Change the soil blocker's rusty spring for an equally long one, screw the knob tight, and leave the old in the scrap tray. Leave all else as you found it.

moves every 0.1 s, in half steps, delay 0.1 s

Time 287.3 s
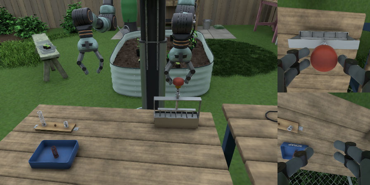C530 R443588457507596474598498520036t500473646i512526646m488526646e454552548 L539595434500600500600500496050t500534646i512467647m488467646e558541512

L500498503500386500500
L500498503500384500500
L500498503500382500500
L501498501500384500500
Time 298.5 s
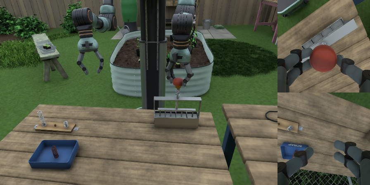C530 R443588457507596474598498520036t500473646i512526646m488526646e454552548 L539595434500600500564500423038t500529646i512473646m488473646e558541512

L501500504500526500500t500503500i500497500m500497500
Lt500503500i500496500m500496500
Lt500503500i500497500
L501498501500500500500
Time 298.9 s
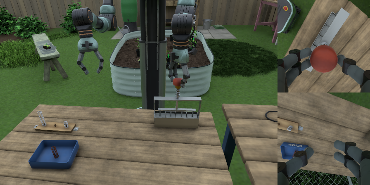C530 R443588457507596474598498520036t500473646i512526646m488526646e454552548 L539596434500600500538500408045t500532646i512470646m488470646e558542512

L501498501500494500500i500499500
L500496503500458500500i500499500m500499500
L500496503500416500500
L500496503500394500500m500499500
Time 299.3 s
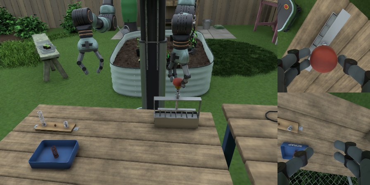C530 R443588457507596474598498520036t500473646i512526646m488526646e454552548 L539596434500600500548500412048t500534646i512468646m488468646e558542512

L501498501500392500500
L501498501500392500500
L501498501500390500500
L500498503500392500500
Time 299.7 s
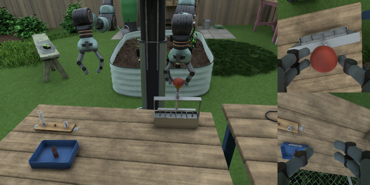C530 R443588457507596474598498520036t500473646i512526646m488526646e454552548 L539596434500600501595500470049t500534646i512468646m488467646e558541512

L500498503500392500500
L500498503500392500500
L501496501499390499500
L501496501499390499500
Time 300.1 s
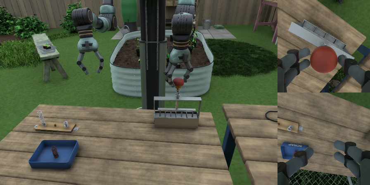C530 R443588457507596474598498520036t500473646i512526646m488526646e454552548 L539596434500600501589499545049t500534646i512467646m488467646e558541512

L500498503499392501500
L500498503499394501500
L501498501500392500500
L500498503500390500500
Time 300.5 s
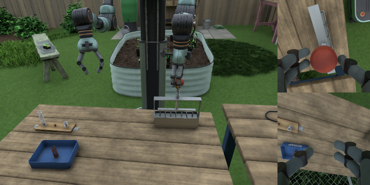C530 R443588457507596474598498520036t500473646i512526646m488526646e454552548 L539596434500600500532500595049t500534646i512467646m488467646e558542512

L500498503500390500500
L500498503500392500500
L501498501500392500500
L503498503500394500500
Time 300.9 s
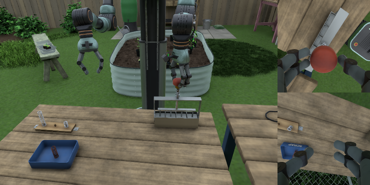C530 R443588457507596474598498520036t500473646i512526646m488526646e454552548 L539596434500600500455500589049t500534646i512467646m488467646e558541512

L501498504500392500500
L500498503500392500500
L500498503500390500500
L500496503500390500500
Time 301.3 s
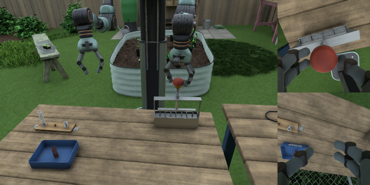C530 R443588457507596474598498520036t500473646i512526646m488526646e454552548 L539596434500600500406500534049t500534646i512467646m488467646e558542512

L500498503499392499500
L501498501499390499500
L500498503500392500500t500496500i500504500m500504500
L500498503500392500500t500488500i500512500m500512500
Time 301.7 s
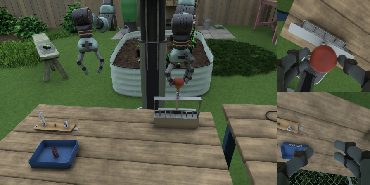C530 R443588457507596474598498520036t500473646i512526646m488526646e454552548 L539596434500600500409500457049t500534646i512467646m488467646e558542512

L500498503500398500500t500492498i500506499m500506499
L501498501500434500500t500500499i500502500m500502500
L503498503500474500500t500489497i500508498m500506498
Lt500477493i500517496m500516496
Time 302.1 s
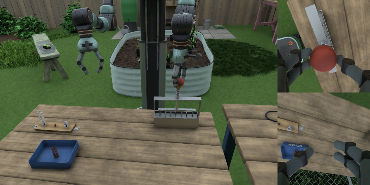C530 R442588457507596474598498520036t500473646i512526646m488526646e454552548 L539596434500600500455500411041t500530645i512472647m488472646e558542512

Lt500466486i500525492m500525492
L501498501500506500500i500525491
L503504503500534500500i500525491m500524492
L503510503500562500500
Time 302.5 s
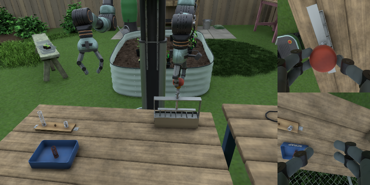C530 R442588457507596474598498520036t500473646i512526646m488526646e454552548 L539595434500600500455500410037t500528645i512473646m488474646e558541512

L501514504500578500500
L503516503500582500500
L503514503500586500500
L503514503500584500500
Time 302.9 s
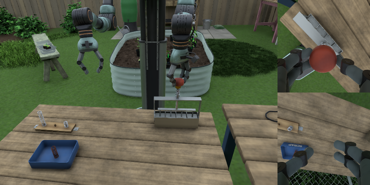C530 R442588457507596474598498520036t500473646i512526646m488526646e454552548 L538596434500600500418500443037t500527645i512473646m488474646e558541511

L503516503501582501500
L503516503501586501500
L503514503501584501500
L503514503500584500500
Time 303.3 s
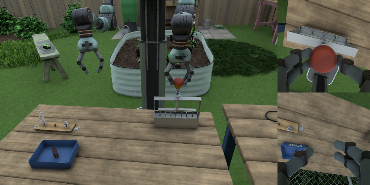C530 R442588457507596474598498520036t500473646i512526646m488526646e454552547 L538596434500600500400500499037t500527645i512473646m488474646e558541511

L503514503500582500500
L503514503501584499500
L503514503503584500500
L503514503501584501500
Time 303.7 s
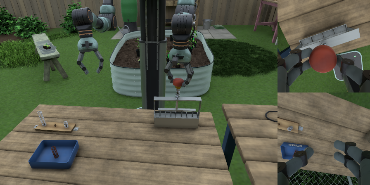C530 R442588457507596474598498520036t500473646i512526646m488526646e454552547 L539596434500600499417501555037t500527645i512473646m488474646e558541512

L503514503501584501500
L501514504501582499500
L501514504501586499500
L500514503501586501500
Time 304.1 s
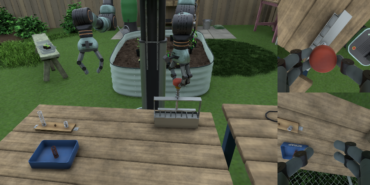C530 R442588457507596474598498520036t500473646i512526646m488526646e454552547 L539596434500600500460500592037t500527645i512473646m488474646e558541511

L500514503501584501500
L500514503500584500500
L499514504501586499500
L499514504501586499500
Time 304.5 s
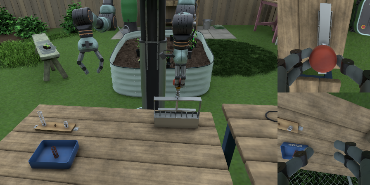C530 R443588457507596474598499520036t500473646i512526646m488526646e454552547 L539596434500600500519500598037t500527645i512473646m488474646e558541511

L499514504501584501500
L499514504501582501500
L499514504501584499500
L499514504501584499500
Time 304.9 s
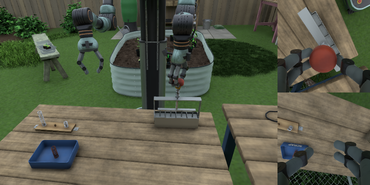C530 R443588457507596474598498520036t500473646i512526646m488526646e454552547 L539596434500600500571500571037t500527645i512473646m488474646e558541511

L499514504501586499500
L499514504503582500500
L500514506503566500500
L500514506503548500500
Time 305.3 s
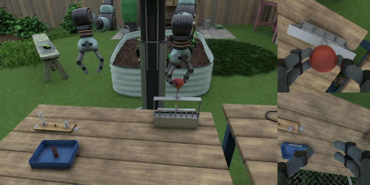C530 R442588457507596474598498520036t500473646i512526646m488526646e454552547 L539596434500600500598500519037t500528645i512473646m488474646e558541511

L500514506501540499500
L500514506501538499500
L500514506500538500500
L500514506500538500500
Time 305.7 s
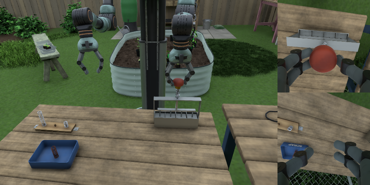C530 R442588457507596474598498520036t500473646i512526646m488526646e454552547 L539596434500600500599500489037t500527645i512473646m488474646e558541511

L500516506501538499500
L500516506501538499500
L500514506501538499500
L500514506501538499500
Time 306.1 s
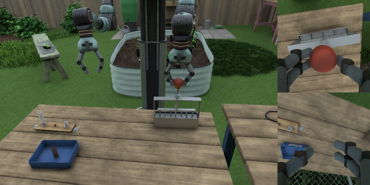C530 R443588457507596474598498520036t500473646i512526646m488526646e454552547 L539596434500600499593500463037t500527645i512473646m488474646e558541511

L500516506501538499500
L501514507501538499500
L501514507501538499500
L500516506501536499500
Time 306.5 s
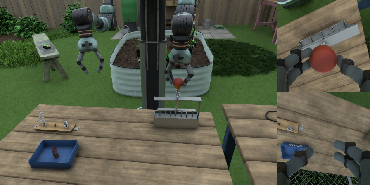C530 R442588457507596474598498520036t500473646i512526646m488526646e454552547 L539596434500600499581499441037t500527645i512473646m488474646e558541511

L501516507501530499500
L501514507501520499500
L503516506501516499500
L503516506501516499500
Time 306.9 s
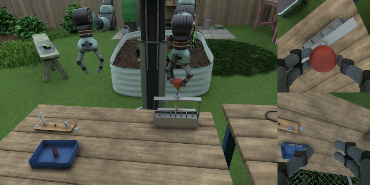C530 R442588457507596474598498520036t500473646i512526646m488526646e454552547 L539596434500600499568499427037t500527645i512473646m488474646e558541511

L501516507501516499500
L501514507501516499500
L503500500500496500500
hold
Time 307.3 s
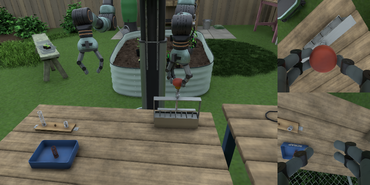C530 R442588457507596474598498520036t500473646i512526646m488526646e454552547 L539596434500600499561499421037t500527645i512473646m488474646e558541511

hold
Lt500469488i500526491
hold
L501500501
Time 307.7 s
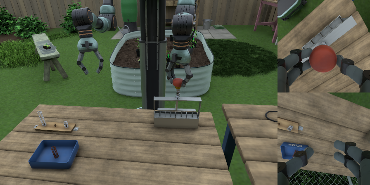C530 R442588457507596474598498520036t500473646i512526646m488526646e454552548 L539596434500600500565500424037t500527645i512473646m488474646e558541511

Lt500482494i500515496m500514496
Lt500498500i500501500m500501500
Lt500501500i500499500m500499500
Lt500502500i500498500m500498500
Lt500503500i500497500m500497500
Lt500503500i500497500m500497500
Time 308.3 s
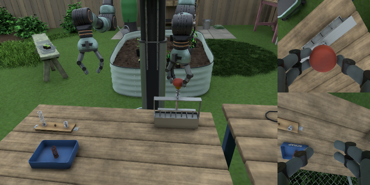C530 R442588457507596474598498520036t500473646i512526646m488526646e454552548 L539596434500600499564499423042t500530645i512471646m488471646e558541511

L500500503m500497500
hold
L500488503t500507500i500493500m500493500
L500470503t500508500i500492500m500492500
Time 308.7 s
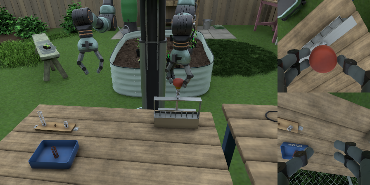C530 R443588457507596474598498520036t500473646i512526646m488526646e454552548 L539596434500600500564499423047t500532645i512468646m488468646e558541511

L507452507497500500500
L522440515491500503500t500504500
L545442523487500504500m500498500
L564456535481500507500
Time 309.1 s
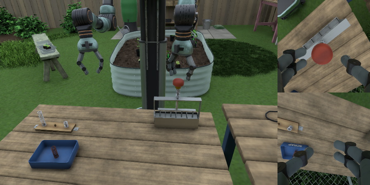C530 R442588457507596475598498520036t500473646i512526646m488526646e454552548 L541586435499600495564497424062t500540645i512461646m488461646e559543513

L571470539479500507500t500501500
L569478537480500505500
L560480531482500504500
L549484525484500504500
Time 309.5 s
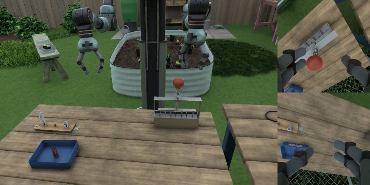C530 R443588457507596474598498520036t500473646i512526646m488526646e454552548 L556580442495598481565489425063t500541645i512461646m488461646e571552524

L532488519490500504500
L515494510496500501500
hold
hold
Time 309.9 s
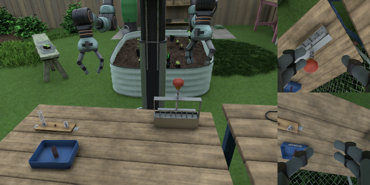C530 R443588457507596474598499520036t500473646i512526646m488526646e454552548 L562578444493596475565485425063t500541645i512461646m488461646e582554530

hold
L500498503
hold
hold
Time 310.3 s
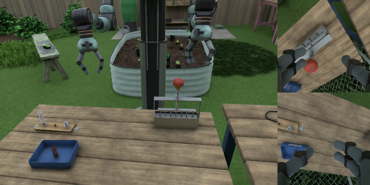C530 R443588457507596474598498520036t500473646i512526646m488526646e454552548 L561578444493597475565485425063t500541645i512461646m488461646e581554530

hold
L500498503
hold
hold
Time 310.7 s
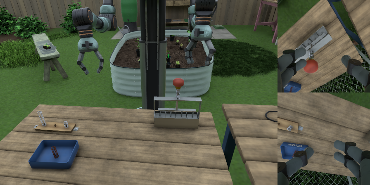C530 R443588457507596474598498520036t500473646i512526646m488526646e454552548 L561578444493597475565485425063t500541645i512461646m488461646e581554530

hold
